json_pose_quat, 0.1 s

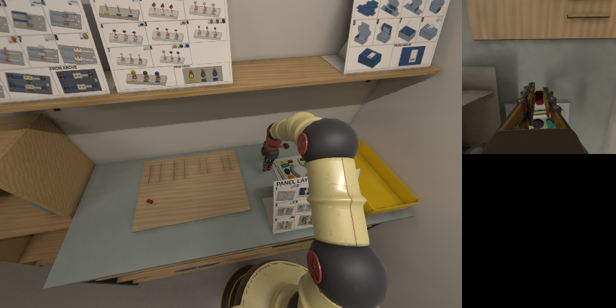R 649 117 107, 0 1 -100, 92 40 1, 18. Base. Camera 55 208 904, 63 12 -77, 19 -98 0
{"arm": {"position": [0.649, 0.117, 0.107], "rotation": [0.002, -0.548, -0.837, -0.005], "gripper": 0.018}, "base": [0.000, 0.000, 0.000]}

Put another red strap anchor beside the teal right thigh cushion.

{"arm": {"position": [0.655, 0.052, 0.105], "rotation": [0.000, -0.548, -0.837, -0.001], "gripper": 0.008}}
